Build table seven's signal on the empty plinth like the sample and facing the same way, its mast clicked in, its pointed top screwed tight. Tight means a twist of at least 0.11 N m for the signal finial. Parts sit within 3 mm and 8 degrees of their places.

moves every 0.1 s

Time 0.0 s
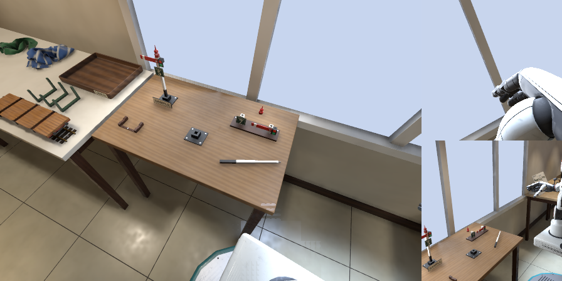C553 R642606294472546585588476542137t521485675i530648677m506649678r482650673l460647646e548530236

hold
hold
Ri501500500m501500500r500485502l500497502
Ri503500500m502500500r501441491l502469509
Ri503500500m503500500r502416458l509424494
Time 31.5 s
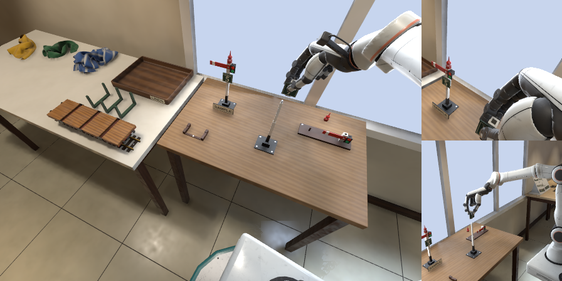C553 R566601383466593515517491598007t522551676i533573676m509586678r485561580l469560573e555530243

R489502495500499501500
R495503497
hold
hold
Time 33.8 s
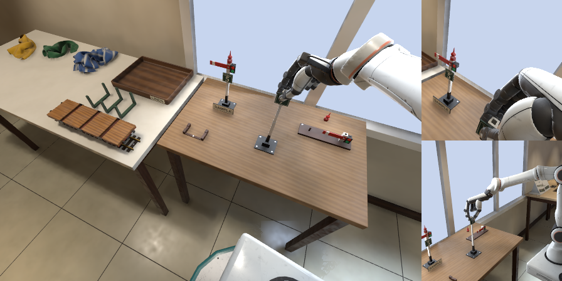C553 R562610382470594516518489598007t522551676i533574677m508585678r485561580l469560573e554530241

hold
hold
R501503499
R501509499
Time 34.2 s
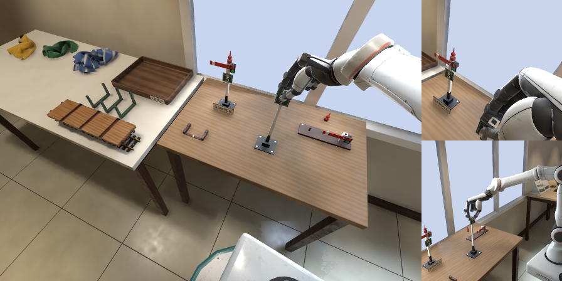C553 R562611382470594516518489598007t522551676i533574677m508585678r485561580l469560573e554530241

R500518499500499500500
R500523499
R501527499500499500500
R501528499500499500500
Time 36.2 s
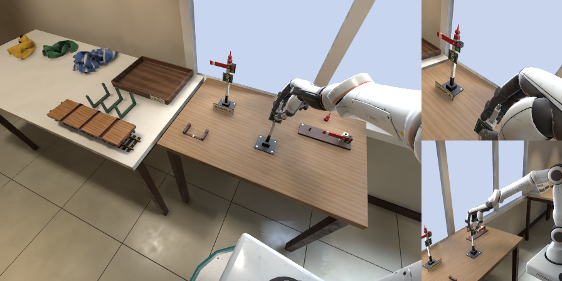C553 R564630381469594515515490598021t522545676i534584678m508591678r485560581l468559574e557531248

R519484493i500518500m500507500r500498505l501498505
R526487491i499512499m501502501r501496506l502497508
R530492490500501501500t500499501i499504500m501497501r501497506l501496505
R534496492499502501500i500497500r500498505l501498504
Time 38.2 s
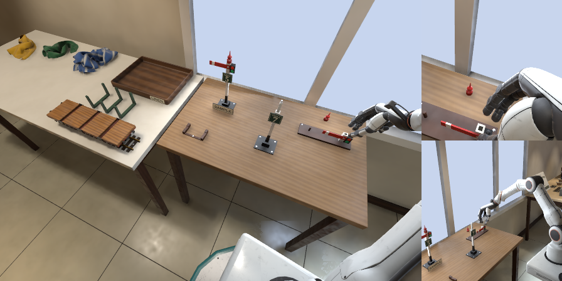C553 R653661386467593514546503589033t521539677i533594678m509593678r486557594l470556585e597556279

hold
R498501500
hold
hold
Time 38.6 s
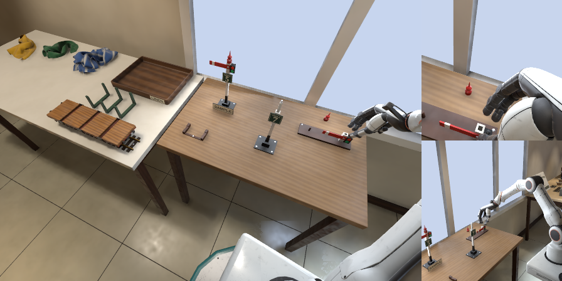C553 R653662386468594514547502588033t521539677i533594678m509593678r486557594l470556585e597556279

hold
hold
hold
R499499500
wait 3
R499502499
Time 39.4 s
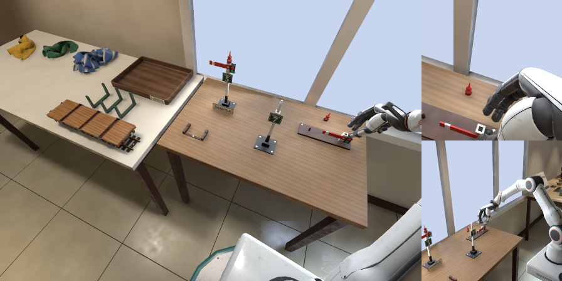C553 R652662386468594514547502588033t521539677i533594678m509593678r486557594l470556585e597556279

R499507499
R499514499
R500519499
R500519499
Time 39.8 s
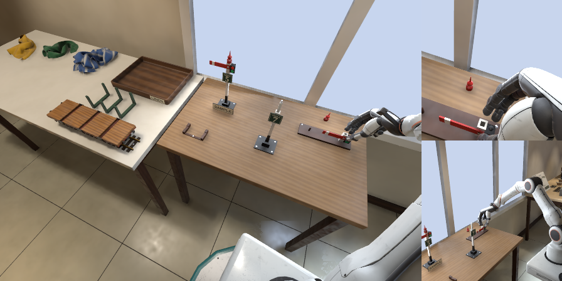C553 R652669386468594514547503588033t521539677i533594678m509593678r486557594l470556585e598558280

R500515500
R500509500
R499505499
R499501499
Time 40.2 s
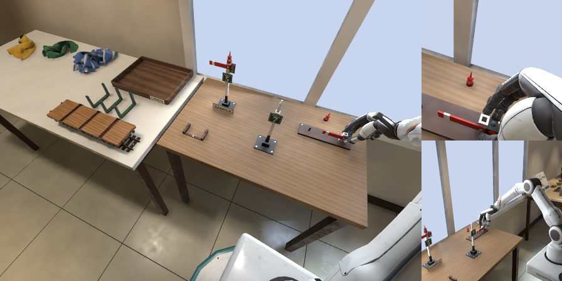C553 R652673386468594514547503588033t521539677i533594678m509593678r486557594l470556585e600560282

hold
R500499499
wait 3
Rt500506500i500494500m500494500
hold
Rt500506500i500494500m500494500
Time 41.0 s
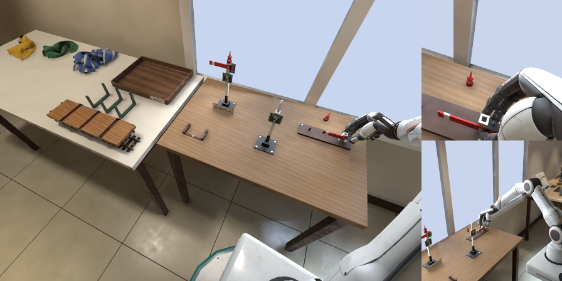C553 R652673386468594514547502588024t522544677i533589678m509589679r486557594l470556585e600560282

Rt500506499i500494499m500494499
Rt500505500i500494500m500494500
Rt500501500i500497500m500499500
Rt501511497i499496499m499496498r500500498l500500498
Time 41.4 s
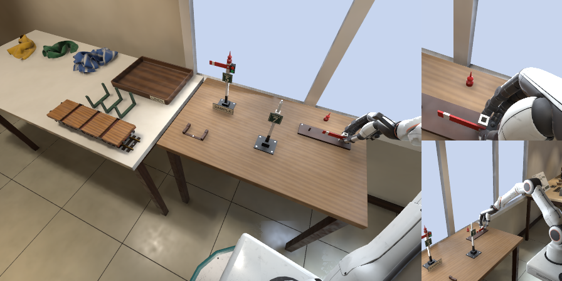C553 R653673386468594514547502588018t522546678i534585679m509585679r486557594l470556585e600560282

Rt502522492i498491496m499491495r500500496l500500496
Rt503530489i498487495m499486493r500500496l501500496
Rt502527490i498486495r500500496l501501496
R499498500t502527490i498484495m499486494r500500496l501501496
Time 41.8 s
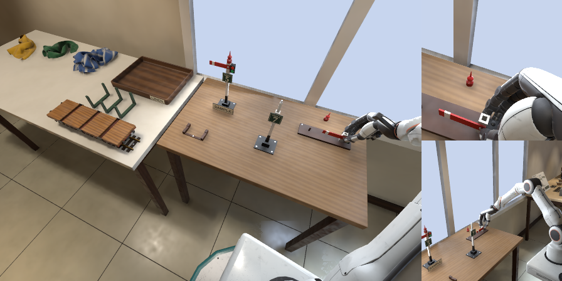C553 R652673386468594514547502588015t522549676i533585678m509584678r486557590l470556581e600560282

R499495500r500500496
R499489499r500501496l500501497
R499482499r500501496l500501497
R495474499
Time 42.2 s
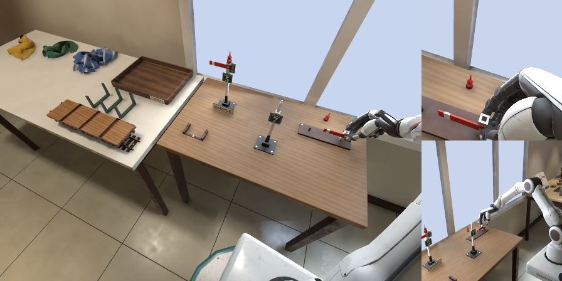C553 R652669386468594515547502588015t522549676i534585678m508584678r486558584l470557576e598558281

R489466499r499501496l500501497
R480458498
R472455497
R463452497499499500500r500502499l500501499
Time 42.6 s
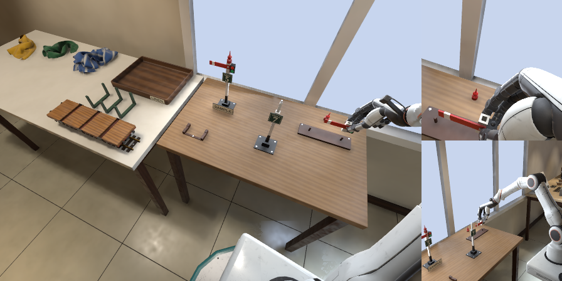C553 R646655386468594515547502588015t522549676i534585678m508584678r486558581l469558573e590549275

R458454497
R455455498
R453457497i497485494r499502499
R451459497
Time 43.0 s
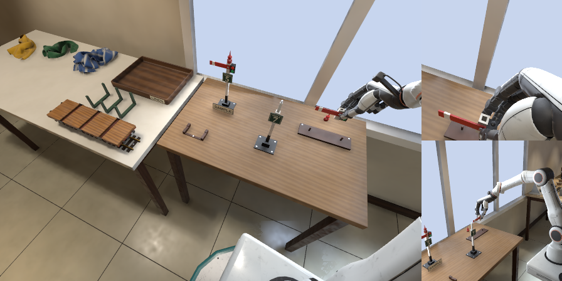C553 R628635385469594515547502588015t522549676i534585678m508584678r486560580l469559572e576538265

R449459497
R448461496499498501500
R447462496
R446465497
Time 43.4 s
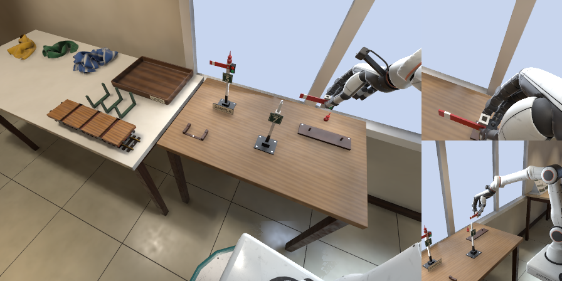C553 R603616383469594514546502589015t522549676i533585678m508584678r485561579l469559572e563532254

R445467496500499501500
R445471496
R447476496
R451486497
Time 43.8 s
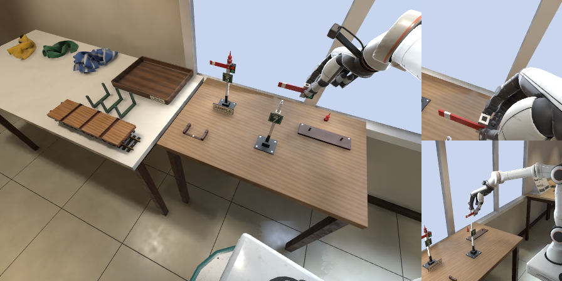C553 R580604382469594515546502589015t522549676i533585678m508584678r485561579l469559572e555530243

R460497497
R474505498
R486507499
R495506499
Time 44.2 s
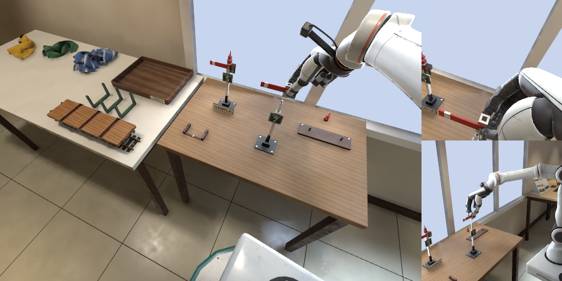C553 R567604381468594514545502589015t522549676i533585678m508584678r485561579l469559572e554530240

R499502498500499501500
R500499499
hold
hold
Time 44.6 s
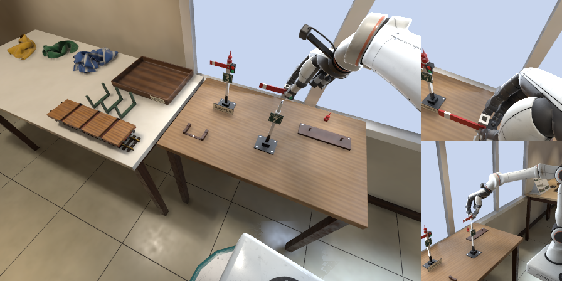C553 R566605381468594514545502589015t522549676i533585678m508584678r485561579l469559572e554530240

hold
hold
R502499498
hold
hold
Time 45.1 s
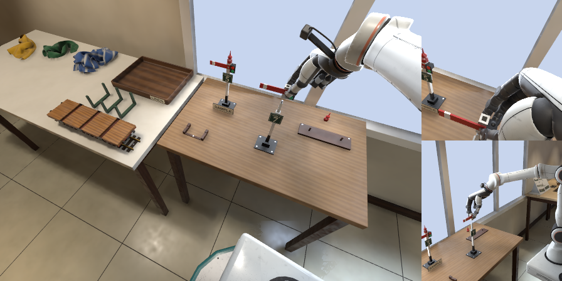C553 R567605381467594514545502589015t522549676i533585678m508584678r485561579l469559572e554530240

hold
R500501499
R500503499501499500500
R500505498502498499500
R501507498503499499500
